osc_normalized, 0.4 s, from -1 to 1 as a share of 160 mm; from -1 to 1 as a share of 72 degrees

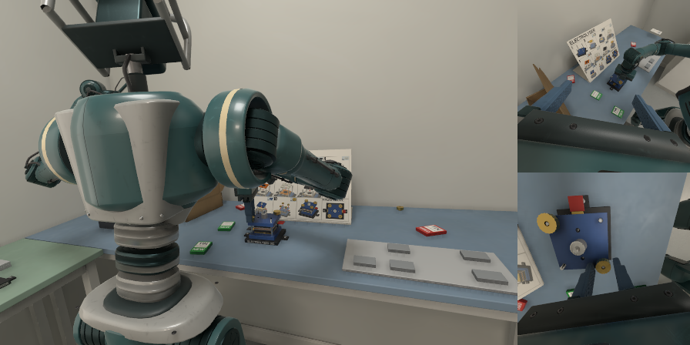R 383 -58 90, 0 0 -100, -98 -18 0, 33. L 330 231 428, 48 -67 -56, -85 -51 -12, 110. Base. Camera -403 -414 419, 91 36 -20, 35 -93 -8

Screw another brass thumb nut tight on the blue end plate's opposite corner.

[0.006, -0.004, 0.002, 0.000, 0.000, 0.116, 0.40, 0.000, 0.000, 0.000, 0.000, 0.000, 0.000, -1.00, 0.000, 0.000, 0.000]
